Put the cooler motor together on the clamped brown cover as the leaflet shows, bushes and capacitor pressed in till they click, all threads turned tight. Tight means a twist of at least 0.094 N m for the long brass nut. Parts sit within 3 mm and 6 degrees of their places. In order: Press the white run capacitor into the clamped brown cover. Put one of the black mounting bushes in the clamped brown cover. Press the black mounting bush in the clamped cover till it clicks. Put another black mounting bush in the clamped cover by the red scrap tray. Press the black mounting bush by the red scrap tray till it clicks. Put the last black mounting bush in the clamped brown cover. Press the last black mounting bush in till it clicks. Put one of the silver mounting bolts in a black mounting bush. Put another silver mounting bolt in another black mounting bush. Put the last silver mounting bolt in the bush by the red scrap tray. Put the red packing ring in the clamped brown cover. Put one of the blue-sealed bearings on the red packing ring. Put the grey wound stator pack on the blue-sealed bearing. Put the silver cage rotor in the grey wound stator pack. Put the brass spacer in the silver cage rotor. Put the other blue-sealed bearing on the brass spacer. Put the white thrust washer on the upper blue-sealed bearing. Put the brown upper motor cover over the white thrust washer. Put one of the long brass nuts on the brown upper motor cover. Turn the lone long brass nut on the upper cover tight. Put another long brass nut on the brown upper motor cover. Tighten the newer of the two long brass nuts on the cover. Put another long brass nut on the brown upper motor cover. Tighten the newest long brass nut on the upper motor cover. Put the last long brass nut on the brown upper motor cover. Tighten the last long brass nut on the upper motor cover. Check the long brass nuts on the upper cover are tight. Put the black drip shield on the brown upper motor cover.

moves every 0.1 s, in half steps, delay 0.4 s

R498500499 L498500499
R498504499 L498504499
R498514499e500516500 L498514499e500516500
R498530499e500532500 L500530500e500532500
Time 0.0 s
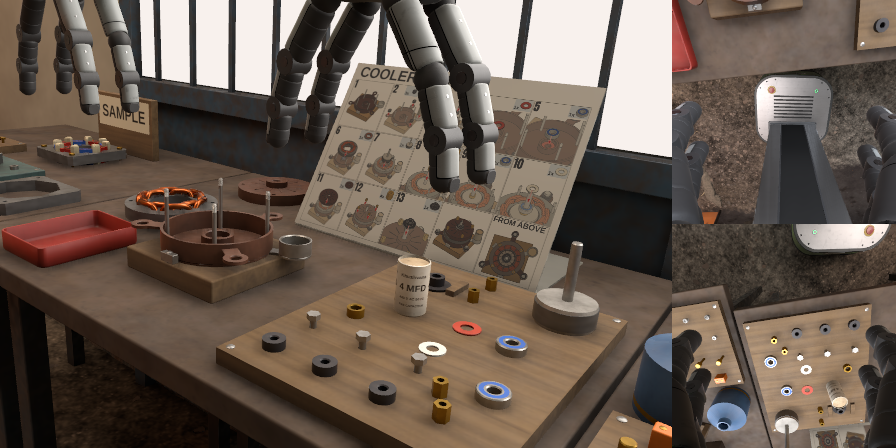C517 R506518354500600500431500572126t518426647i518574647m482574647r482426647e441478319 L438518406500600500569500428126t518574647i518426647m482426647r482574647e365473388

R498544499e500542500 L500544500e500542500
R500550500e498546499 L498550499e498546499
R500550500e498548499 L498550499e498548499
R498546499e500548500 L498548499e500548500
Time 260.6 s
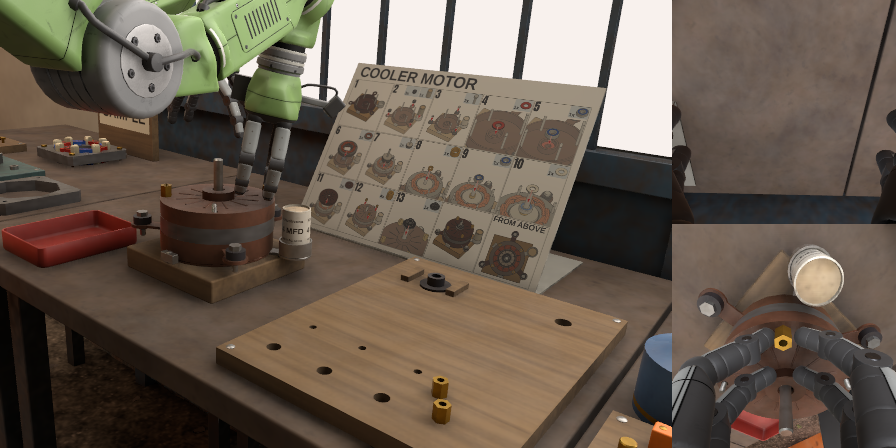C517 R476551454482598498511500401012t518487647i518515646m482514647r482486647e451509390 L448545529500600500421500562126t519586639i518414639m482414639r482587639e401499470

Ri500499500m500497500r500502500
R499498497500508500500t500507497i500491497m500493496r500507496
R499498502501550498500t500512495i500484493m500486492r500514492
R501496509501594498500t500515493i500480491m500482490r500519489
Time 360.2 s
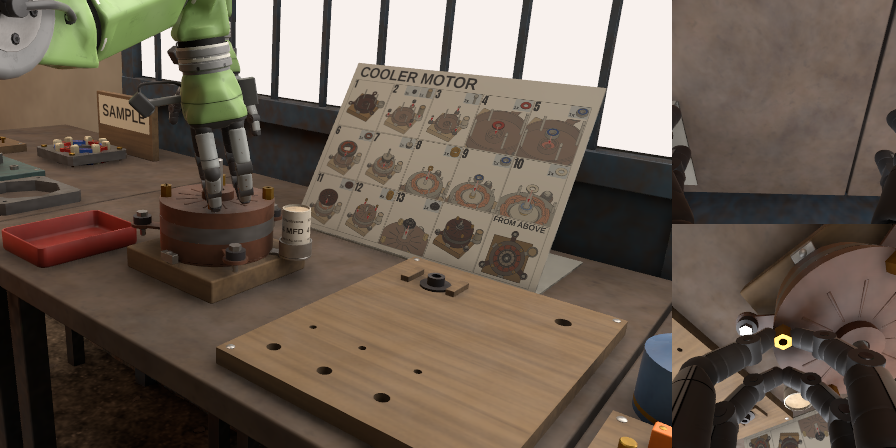C517 R470551437517599502490500599007t519488646i518512646m482504646r482493646e436499362 L448545529500600500422500562126t519586639i518414639m482414639r482586639e403497468

R488500487499618502500e510484525
R486500491499618502500e512494521
R483498494500616500500e511496517
R484498497500616500500e509494512
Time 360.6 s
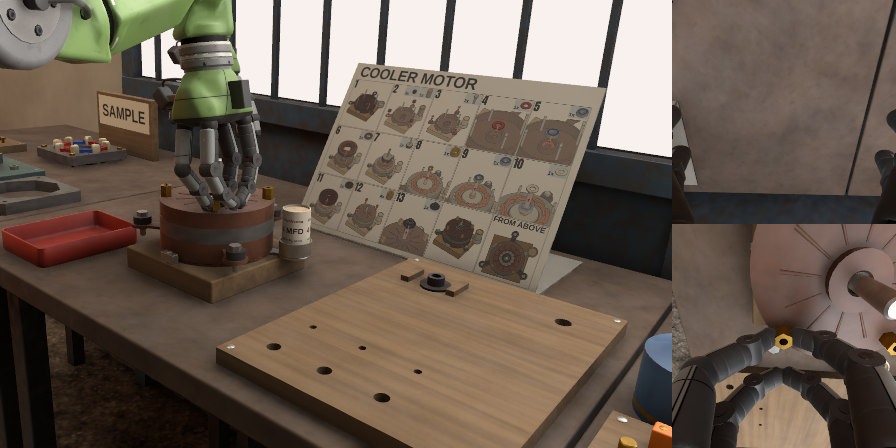C517 R469551434514599490561500579007t519488646i518512646m482504646r482493646e437498366 L448545529501600500422500562126t519586639i518414639m482414639r482586639e403497468

R485500501500618500500
R487500500500592500500e506492502
R494498500500544500500e504502501
hold
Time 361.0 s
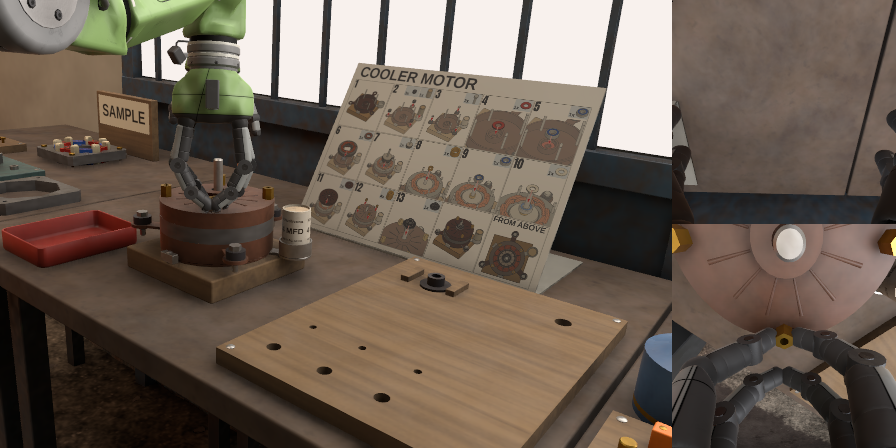C517 R465551432499599483600500493007t519489646i518512646m482504646r482493646e439495370 L448545529501600500422500562126t519586639i518414639m482414639r482586639e403497468

hold
R499498497500500500500t499508497i501487494m500487494r500513494
Rt499504499i501492497m500492497r500508497
Ri501492497
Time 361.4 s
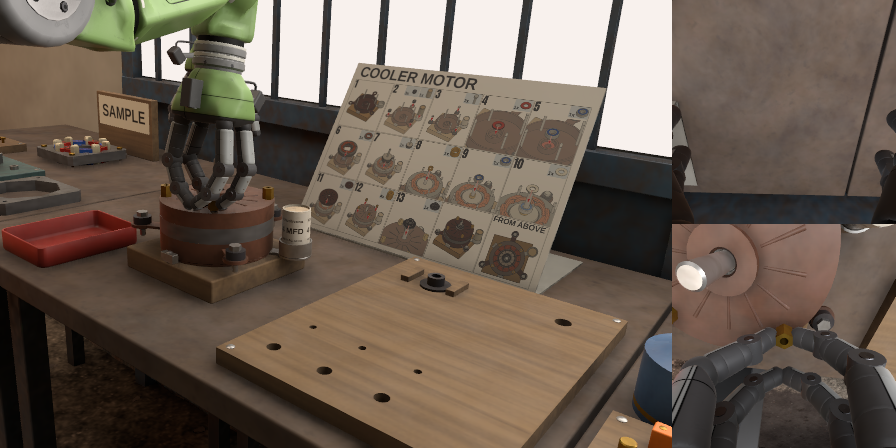C517 R463551433492598485589500454007t519489646i518512646m482504646r482493646e440494370 L448545529501600500422500562126t519586639i518414639m482414639r482586639e403497468

Rt500503499i501495498m500496498r500504498
Rt501501500i500499500m500499500r500501500
R499496497t501500500i500501500m500500499r500499500
R499494497t500499499m500501499
R499490497t500498499i500502499m500502499r500498499
R499484497t500497499i500502499m500503499r500498499
R503486497500474500500t500494500i500506500m500511500r500491500
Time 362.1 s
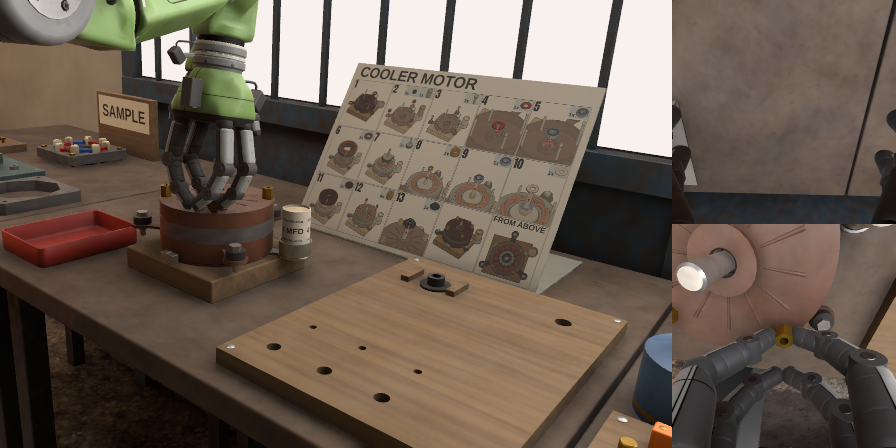C517 R463550433492598484589500454011t519487647i518514647m482505647r482491647e440494371 L448545529501600500422500562126t519586639i518414639m482414639r482586639e403497468

R508492494500428500500t500496501m500512501
R512498496500394500500i500502501r500493501
R513498498500384500500
R513500500500384500500i500499500e492524493
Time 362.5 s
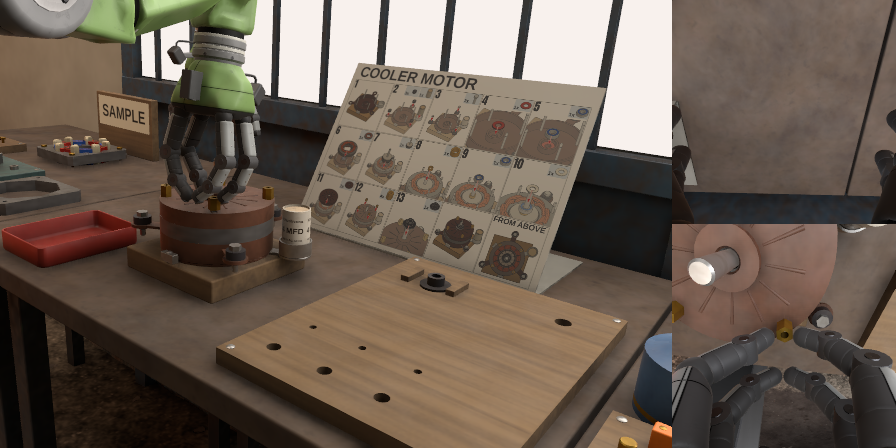C517 R463548432493598484592500460017t519483646i518517646m482509645r482488646e440493371 L448545529501600500422500562126t519586639i518414639m482414639r482586639e403497468

R511500504500384500500
R511500506500382500500
R509498510500382500500
R505500510500382500500
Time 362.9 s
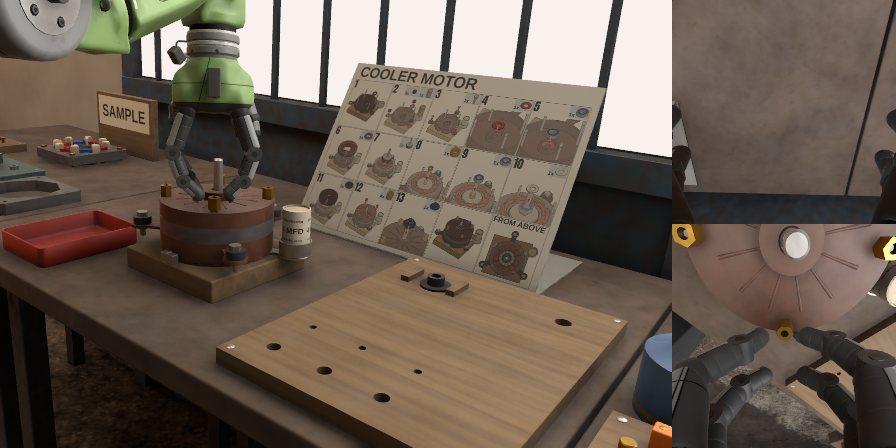C517 R467548433507598484592500540022t519481647i518519647m482518646r482482647e438498370 L448545529501600500422500562126t519586639i518414639m482414639r482586639e403497468

R502500511500384500500
R500498513500384500500
R498498512500382500500
R494500511500382500500
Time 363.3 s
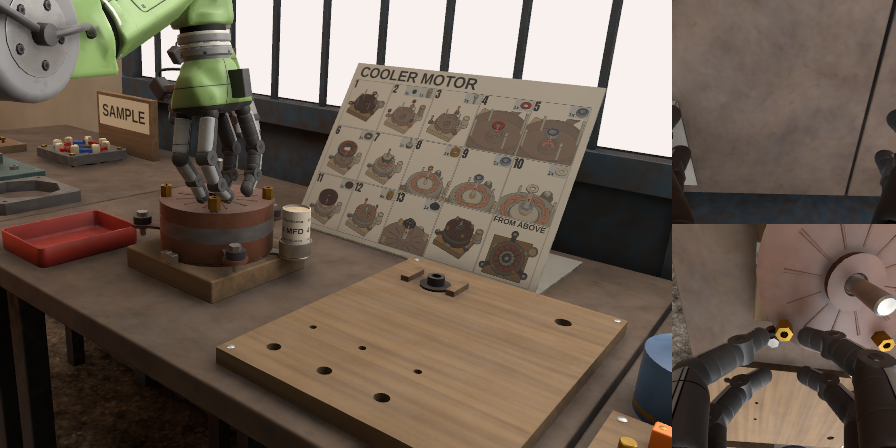C517 R469548435516599493538500593021t519481647i518519647m482519646r482481647e437504368 L448545529501600500422500562126t519586639i518414639m482414639r482586639e403497468

R490500509500382500500
R489498507500382500500
R486498504500384500500
R485500501500384500500
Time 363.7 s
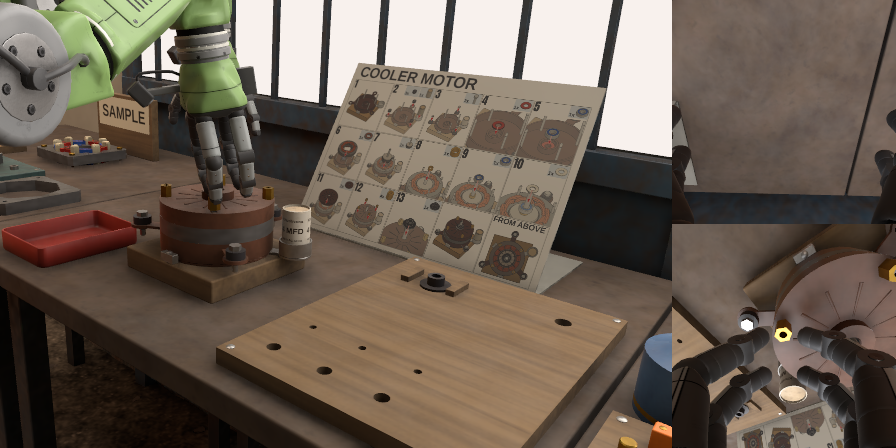C517 R469548439514599510444500583021t519481647i518519647m482519646r482481647e436513364 L448545529501600500422500562126t519586639i518414639m482414639r482586639e403497468

R485500499502382501500
R487498495502382501500
R486498493500382500500
R487500489500382500500e510484519
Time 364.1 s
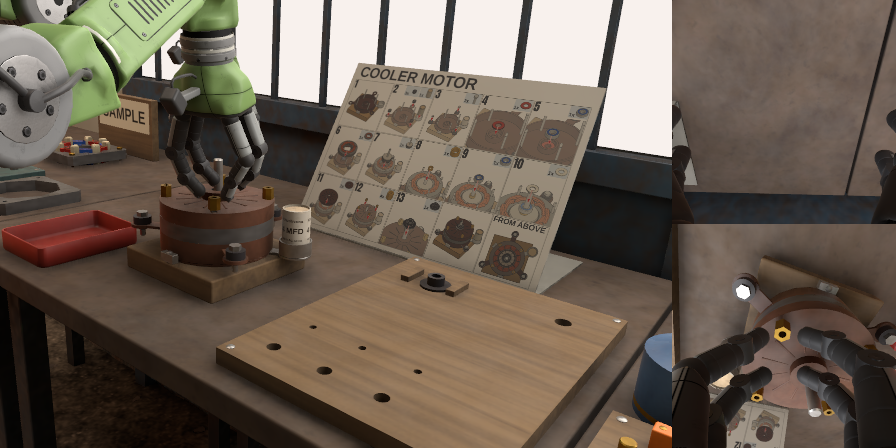C517 R465548440502599517401500511021t519481647i518519647m482519646r482481647e437515363 L448545529501600500422500562126t519586639i518414639m482414639r482586639e403497468

R489500488500382500500
R493506485500384500500
R495516483500384500500
R498516487500410500500
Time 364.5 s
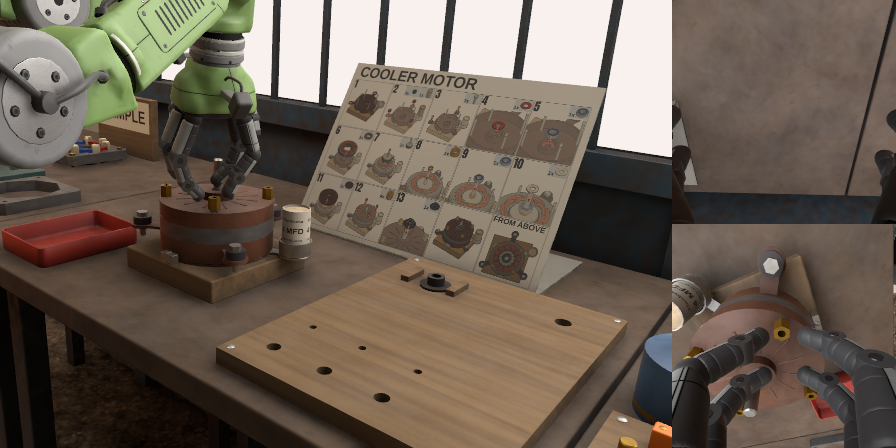C517 R462548439489598514422500438021t519481647i518519647m482519646r482481647e439515365 L448545529501600500422500562126t519586639i518414639m482414639r482586639e403497468

R498508493500458500500
Re495462490
hold
R499498497502500501500
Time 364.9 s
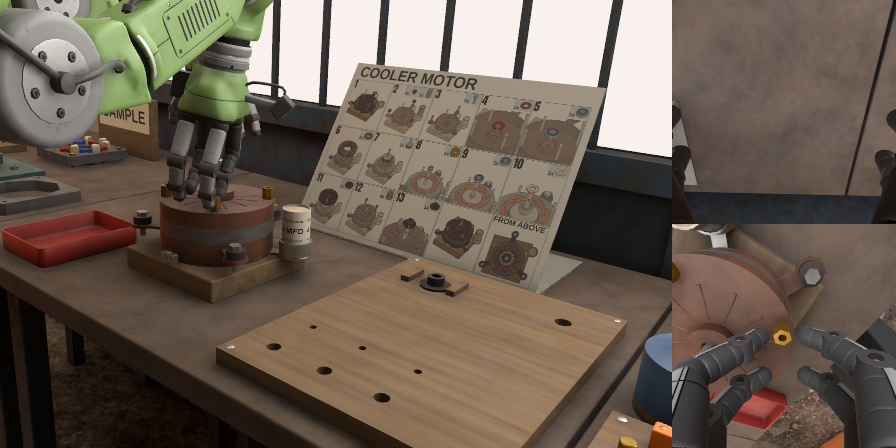C517 R461550436482598499501500400021t519481647i518519647m482519646r482481647e441511370 L448545529501600500422500562126t519586639i518414639m482414639r482586639e403497468

hold
hold
R501500498t500506500i500495500m500495500r500505500
R499502497
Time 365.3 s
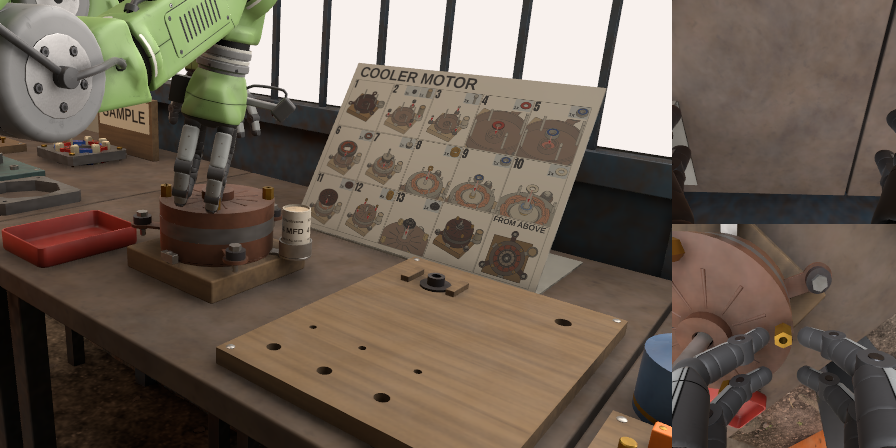C517 R461551436482598499506500400021t519481647i518519647m482519646r482481647e441511370 L448545529501600500422500562126t519586639i518414639m482414639r482586639e403497468

Rt500506500i500495500m500495500r500505500
Rt500506500i500495500m500495500r500505500
Rt500501500i500495500m500495500r500505500
Ri500499500m500495500r500505500
Ri500500499m500495500r500506500
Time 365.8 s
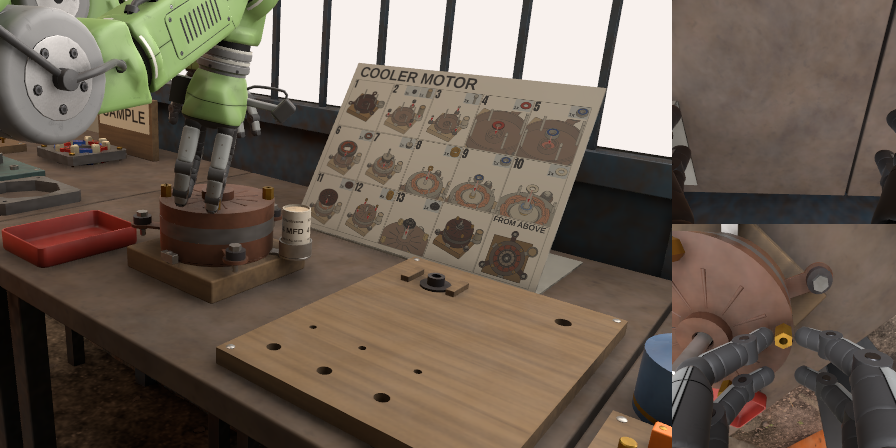C517 R461551436482598499506500400014t519486647i518516647m482516647r482484647e441512370 L448545529501600500422500562126t519586639i518414639m482414639r482586639e403497468

Rm500495500r500506500
Rt500503499i500497499m500499499r500502499
R501498498500508500500t500509496i500489496m500493496r500508495e499492497 Le502502501
R501498503498548499500t500513494i500482493m500485492r500514492
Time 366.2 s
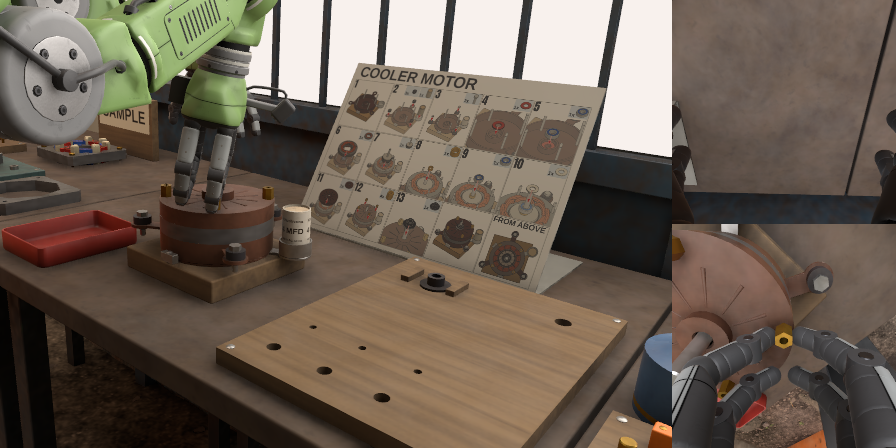C517 R461551436482598499506500400010t519487648i518513647m482510647r482490647e441512369 L448545529501600500422500562126t519586639i518414639m482414639r482586639e403497468

R501498509499590497500t500516493i500479490m500482490r500518490
R505498510501612498500m500483491r500517491
R507498509503614499500
R510498508501614498500t500515493i500480491
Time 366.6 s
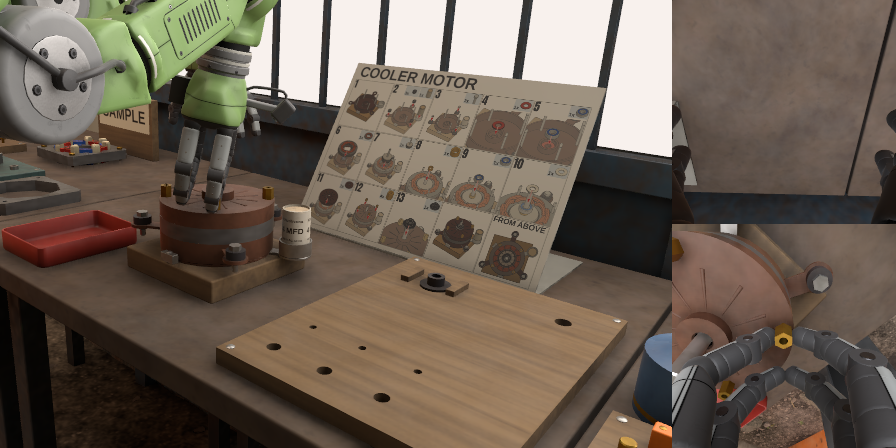C517 R461551436482598500504500400009t519487647i518513647m482507646r482494646e440511369 L448545529500600500422500562126t519586639i518414639m482414639r482586639e403497468

R511498504500616500500
R513496500502616501500
R513498498500614500500
R512498496500616500500
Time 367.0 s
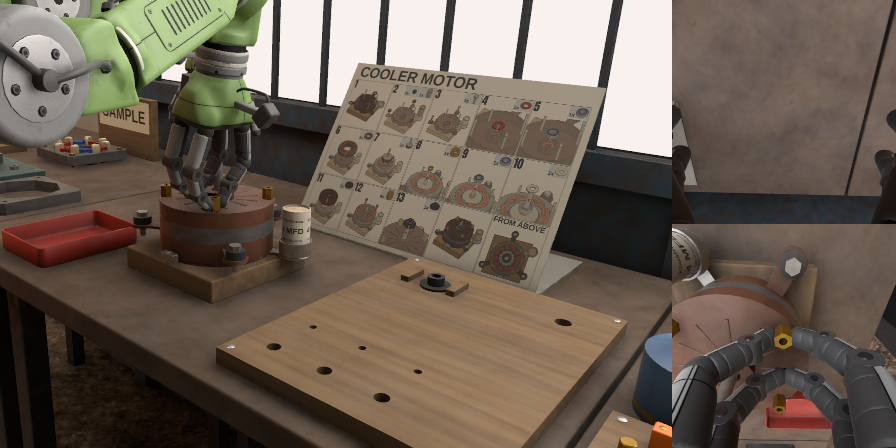C517 R462551439487598511435500424007t519488647i518512646m482506645r482495645e438512365 L448545529501600500422501562126t519586639i518414639m482414639r482586639e403497468

R512498491501616498500
R510498489501616498500
R509498486500616500500
R505498485500614500500
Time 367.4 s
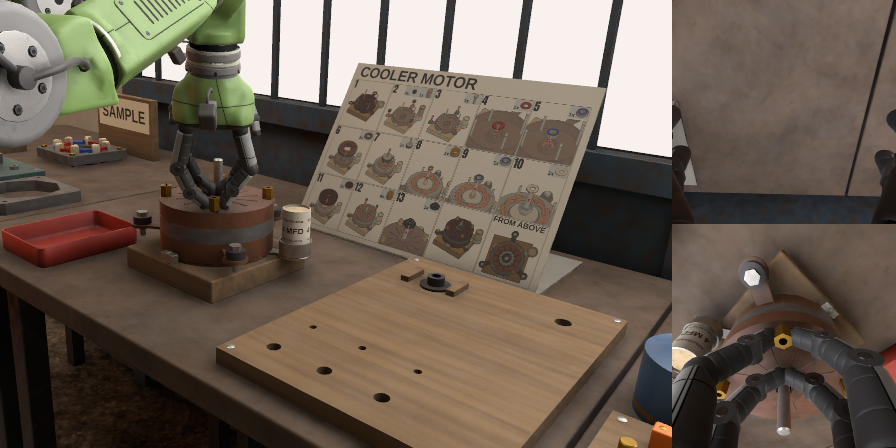C517 R466551441501599517400500509007t518488647i518512646m482506645r482495645e436510361 L448545529501600500422500562126t519586639i518414639m482414639r482586639e403497468

R503498484500614500500
R500498483500614500500
R498498482500616500500
R493498483500614500500
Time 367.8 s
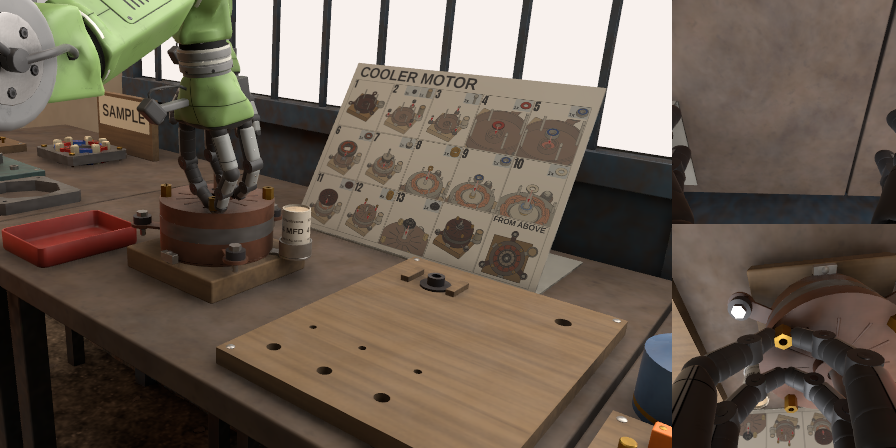C517 R469551439513598512434500575007t518488647i518512647m482506645r482495645e435508361 L448545529500600500422500562126t519586639i518414639m482414639r482586639e403497468

R491498484502614501500
R488498487502614501500e509474522 Le502502501
R487498489501614503500e511484523 Le501504503
R486498493499614502500e510486520 Le501504503
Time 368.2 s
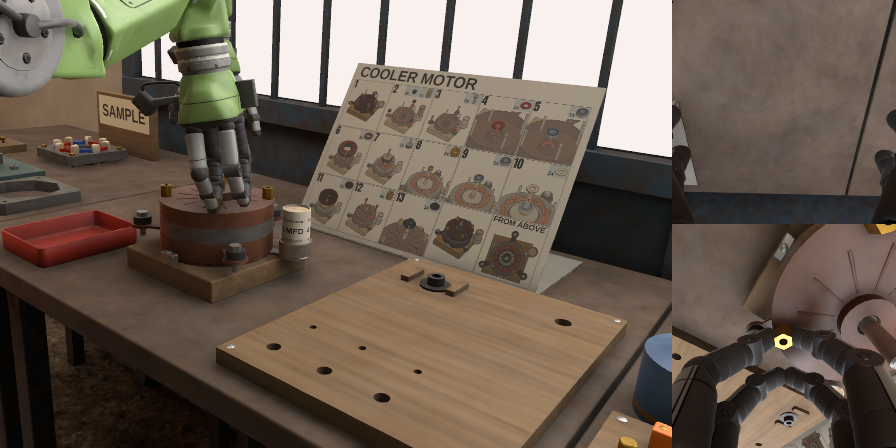C517 R470551436518598498513500599007t518488647i518512647m482506645r482495645e436502364 L448545529500600500422500562126t519586639i518414639m482414639r482586639e403497468

R483498494500616500500
R484498498500614500500e509494512 Le500494500
R485498501502606501500e508502507 Le500496500
R489496500502566501500t500514494i499479490e506500502
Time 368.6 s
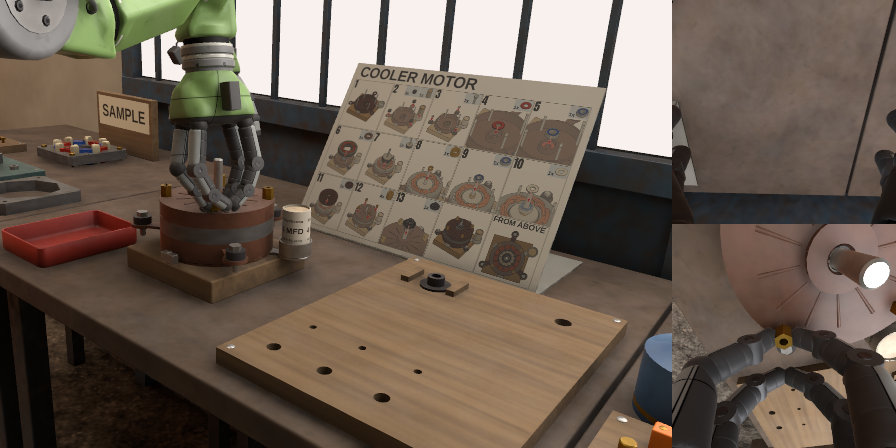C517 R467551432508599485589500546007t518488647i518512647m482506645r482495645e438496369 L448545528500600500422500562126t519586639i518414639m482414639r482586639e403497468

R496496499500524500500
R498498499500504500500
hold
Rt500511495i499484493m500487494r500513494
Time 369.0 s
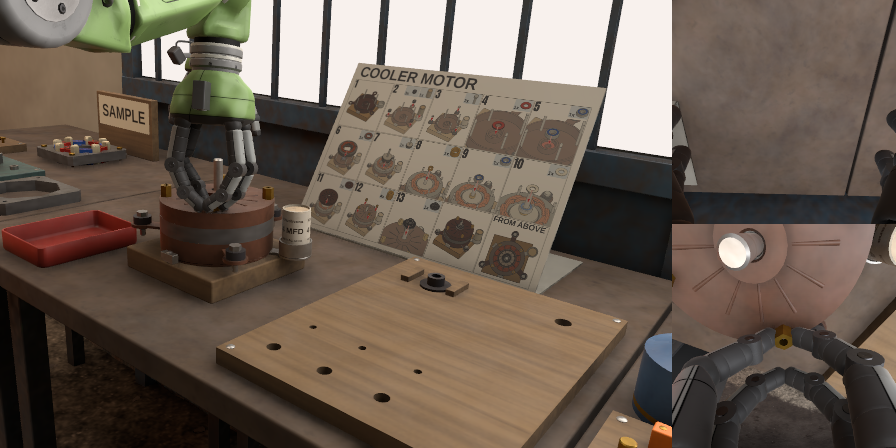C517 R464551432495599484595499469007t518489647i518512647m482506645r482495645e439494370 L448545529501600500422500562126t519586639i518414639m482414639r482586639e403497468

Rt500503499i500494498m500496498r500504498
R501496498t500499500i500501500m500501500r500499500
R501492498t500498500m500501500r500499500
R499490497t500498500i500501500m500501500r500498500
R499488497t500498500i500502500m500502500r500498500
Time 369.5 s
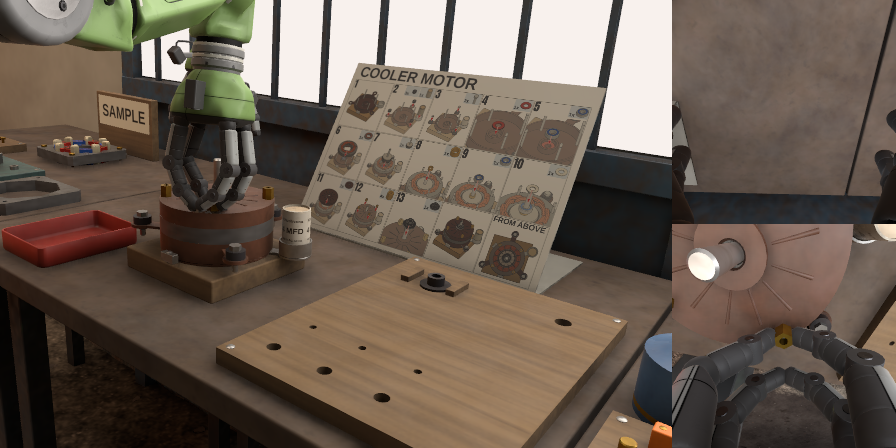C517 R464551432494598484594499465008t518488647i518512647m482506645r482495645e439494370 L448545529501600500422500562126t519586639i518414639m482414639r482586639e403497468

R499486497500492500500t500495500i500505500m500507500r500493500
R505488498500452500500i500506499m500509500r500490500e501512504
R511494498500408500500i500504500m500508501r500491501e497528503 Le500494500
R513498498500388500500t500499499i500501500m500506501
